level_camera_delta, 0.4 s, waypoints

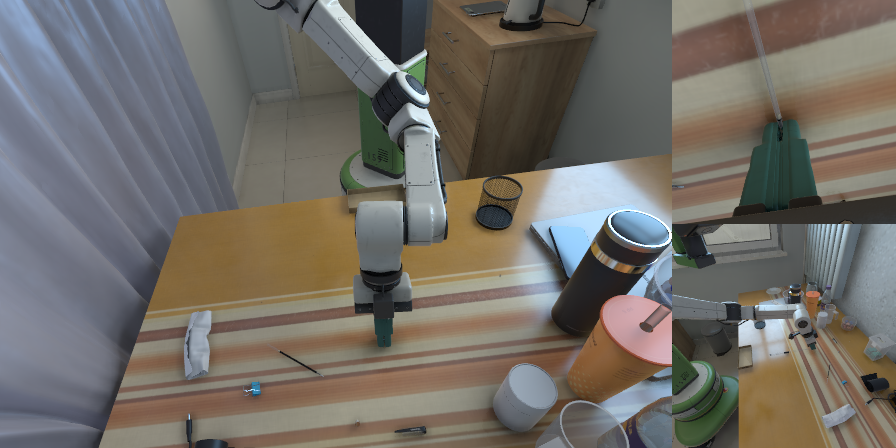R 26 601 309, -1 94 -34, 100 0 -1, 2. Camera 620, -7 70 71, 99 10 0

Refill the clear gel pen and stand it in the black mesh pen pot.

R500499461498500500499
